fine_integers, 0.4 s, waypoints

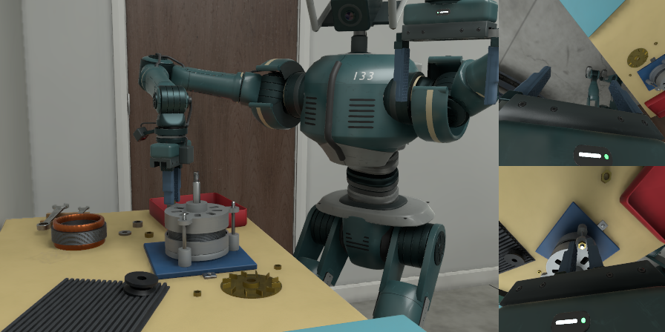R 415 -232 118, 1 0 -100, -93 -37 -1, 20. L 455 352 356, 0 0 -100, 0 -100 0, 110. Base. Camera 1206 612 381, -77 -61 -17, -62 78 1
41472,-23175,11832,-26003,17533,-110,2006,45506,35213,35606,31410,19,0,11000,0,0,0

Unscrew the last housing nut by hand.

41449,-23169,11878,-24229,19944,-130,2006,45495,35221,35618,31411,17,4,11000,-10,5,-1
